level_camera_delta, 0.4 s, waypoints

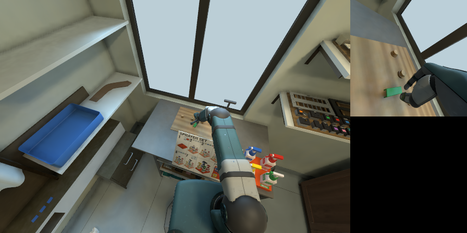R 196 956 683, 14 99 -1, -17 3 99, 4, tips 15 32 124, 16 58 126, 6 44 72. Base. Camera 1028, 0 79 61, 100 0 0

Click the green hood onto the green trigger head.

R501511504507484488524t500485501i499518500m500500501 B500500500
